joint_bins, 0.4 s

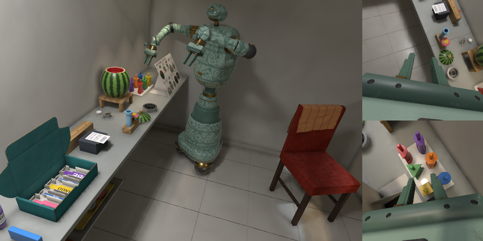R joints 79 87 -93 119 80 -49 -145, 449 -383 228, 52 18 -84, 33 -94 0, 34. L joints 109 61 -86 102 100 -95 -103, 574 355 463, 61 8 -78, 14 -99 0, 34. Torso joints 383. Base. Camera 1457 1481 888, -54 -68 -50, -82 57 10

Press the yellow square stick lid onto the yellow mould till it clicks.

133 129 136 128 136 127 125 80 128 128 128 128 128 128 128 80 128 128 128 128
